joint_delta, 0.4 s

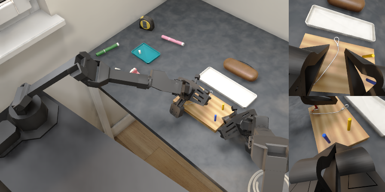R joints 28 39 99 86 30 61, 500 -123 40, 26 70 -66, 95 -32 4, 0. L joints 51 58 52 140 -43 66, 553 4 59, 67 -12 -74, -16 -99 2, 34. Camera -187 -449 1100, 44 47 -77, 63 -77 -11

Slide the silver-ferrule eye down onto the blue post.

R506519481492498516500 L491544442524507451486
